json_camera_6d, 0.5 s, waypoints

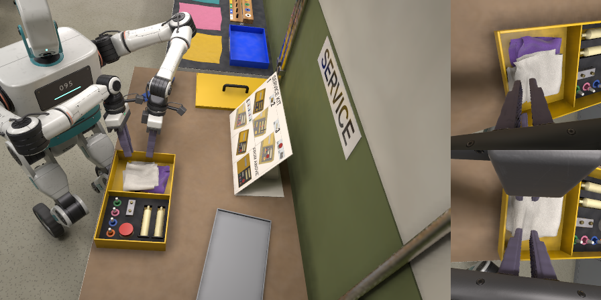R -349 6 1284, 10 83 54, -1 55 -84, 14. L -274 8 1295, -24 82 51, 10 55 -83, 14. Base. Camera 1131, 13 -63 -77
{"right": {"position": [-0.349, 0.006, 1.284], "rotation": [0.995, -0.076, -0.061, -0.009, 0.546, -0.838], "gripper": 0.014}, "left": {"position": [-0.274, 0.008, 1.295], "rotation": [0.966, 0.147, 0.214, 0.100, 0.547, -0.831], "gripper": 0.014}, "base": [0.000, 0.000, 0.000]}

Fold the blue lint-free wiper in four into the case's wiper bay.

{"right": {"position": [-0.335, -0.036, 1.229], "rotation": [0.995, -0.075, -0.061, 0.020, 0.774, -0.632], "gripper": 0.014}, "left": {"position": [-0.245, -0.035, 1.244], "rotation": [0.964, 0.148, 0.221, 0.025, 0.777, -0.629], "gripper": 0.014}, "base": [0.000, 0.000, 0.000]}
